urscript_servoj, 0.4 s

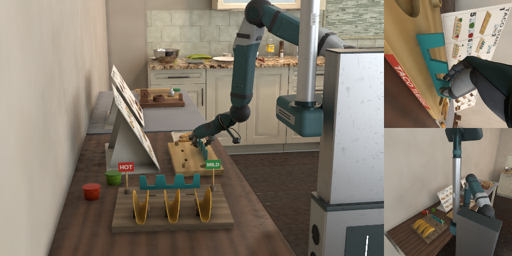R joints -48 57 118 -53 -55, 445 395 58, 69 3 -72, 2 100 6, 21, tips 15 29 124, 21 65 126, 4 65 125. Torso joints 807. Base. Camera -1390 683 597, 96 -13 -25, -14 -99 -1
servoj([-0.8320, 0.9983, 2.0616, -0.9175, -0.9599])
rq_move(200)
set_thumb([0.015, 0.029, 0.124])
set_index([0.021, 0.065, 0.126])
set_middle([0.004, 0.065, 0.125])
set_torso([0.807])
set_base([0.000, 0.000, 0.0000])

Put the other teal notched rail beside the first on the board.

servoj([-0.8520, 0.8618, 2.1233, -0.8429, -0.9588])
rq_move(195)
set_thumb([0.015, 0.028, 0.124])
set_index([0.021, 0.066, 0.126])
set_middle([0.004, 0.066, 0.125])
set_base([0.000, 0.000, 0.0003])
